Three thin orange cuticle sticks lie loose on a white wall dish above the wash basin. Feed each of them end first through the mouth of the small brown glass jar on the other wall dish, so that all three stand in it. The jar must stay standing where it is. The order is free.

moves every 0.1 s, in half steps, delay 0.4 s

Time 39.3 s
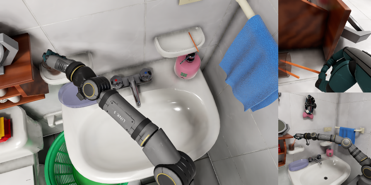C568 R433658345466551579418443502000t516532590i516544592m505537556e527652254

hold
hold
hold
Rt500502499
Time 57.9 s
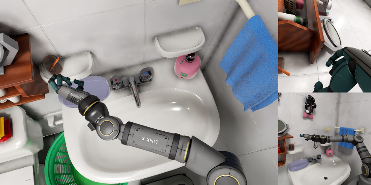C568 R448651321473538588420441501025t513513590i513566592m505536562e557646252

hold
hold
hold
hold
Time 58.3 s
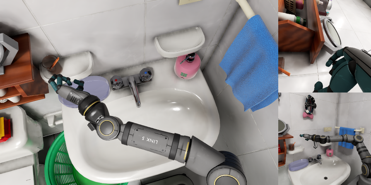C568 R448651321473538588420441501025t513513590i513566592m505536562e557646252

done
